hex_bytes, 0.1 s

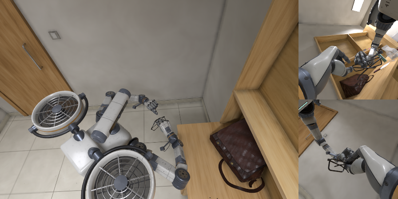R -35 1054 653, -45 46 76, -24 -89 40, 0, tips 15 42 123, 23 49 125, 5 48 125, -10 43 56, -22 42 51. L -44 1026 721, 62 31 -72, -10 94 31, 5, tips 15 -33 125, 16 -61 126, 6 -44 74, -10 -40 66, -21 -39 60. Camera 1226, -7 77 64, 100 9 0

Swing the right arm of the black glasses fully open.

800800800800800800FFF8008008008008008008008008008008008008008008008027F87FF7FA80F808F36800800800800800800800800800800800800800800800
